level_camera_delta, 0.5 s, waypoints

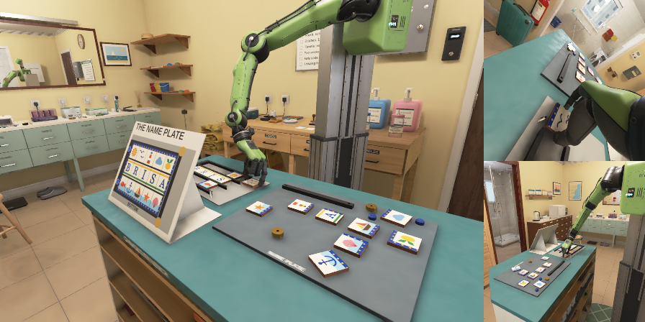R 28 342 815, -14 98 -13, 67 0 -74, 33, tips 14 15 124, 15 80 125, 7 45 63, -10 43 55. Base. Camera 367, -1 32 95, 100 3 0

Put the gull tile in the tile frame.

R500503500499500501485t500509499i501491499m500500500r500500500 B500500500
